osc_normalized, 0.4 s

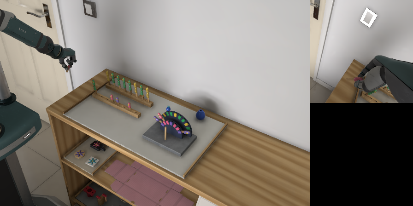R -29 505 181, -16 9 -98, 8 99 8, 1, tips 15 36 125, 16 59 125, 6 44 73. Base. Camera 1143 -403 1075, -46 64 -62, 81 59 0

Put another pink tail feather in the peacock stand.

[0.000, 0.000, 0.000, 0.000, 0.000, 0.000, 0.99, 0.008, 0.000, -0.001, 0.000, 0.000, 0.000, 0.000, 0.000, 0.000, 0.507, 0.001, 0.004]
